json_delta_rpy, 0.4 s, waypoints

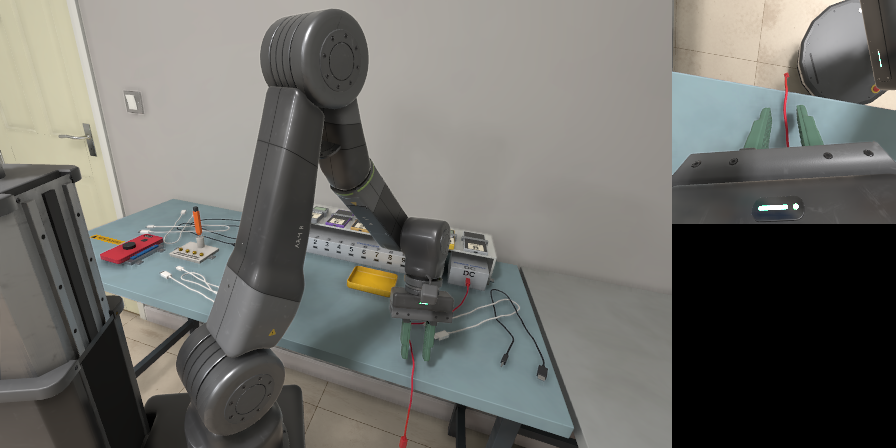R 387 91 37, -6 -29 -95, -98 21 0, 31. Base. Camera 144 -355 505, 15 91 -40, 99 -14 5

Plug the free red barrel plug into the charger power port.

{"arm": {"position": {"x": 0.2, "y": -0.8, "z": -19.1}, "rotation": {"roll": 0.1, "pitch": 0.0, "yaw": -0.1}}}
